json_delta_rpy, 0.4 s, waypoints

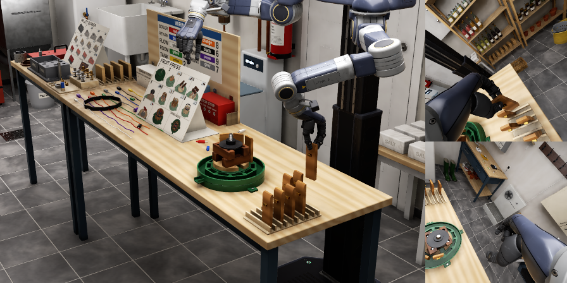R 500 -211 433, 0 0 -100, 86 50 0, 28, tips 15 17 125, 15 77 125, 6 44 74, -10 40 66, -21 39 60. L 375 294 243, 0 0 -100, 100 4 0, 7, tips 16 -36 124, 24 -58 125, 7 -57 126, -10 -43 55, -22 -42 51. Base. Camera 1618 1647 979, -50 -78 -37, -84 54 -1

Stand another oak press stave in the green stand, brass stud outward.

{"right": {"position": {"x": 0.3, "y": -0.4, "z": -0.3}, "thumb": {"thumb_x": -0.2, "thumb_y": -0.1, "thumb_z": 0.0}, "index": {"index_x": -0.4, "index_y": -0.5, "index_z": 0.0}, "middle": {"middle_x": 0.0, "middle_y": -0.4, "middle_z": 0.3}, "ring": {"ring_x": 0.0, "ring_y": 0.0, "ring_z": 0.1}, "little": {"little_x": 0.2, "little_y": 0.0, "little_z": 0.1}}, "left": {"position": {"x": -1.2, "y": -57.0, "z": 33.8}, "rotation": {"roll": 0.9, "pitch": -0.1, "yaw": 24.3}, "grip": 0.00, "thumb": {"thumb_x": 1.5, "thumb_y": -19.6, "thumb_z": -7.8}, "index": {"index_x": -2.2, "index_y": 8.9, "index_z": -3.7}, "middle": {"middle_x": -1.9, "middle_y": 10.0, "middle_z": -5.1}, "ring": {"ring_x": -0.1, "ring_y": -0.3, "ring_z": -0.2}, "little": {"little_x": 0.4, "little_y": 0.0, "little_z": 0.0}}, "base": {"forward": 0.0, "left": 0.1, "turn_left": 0.0}}
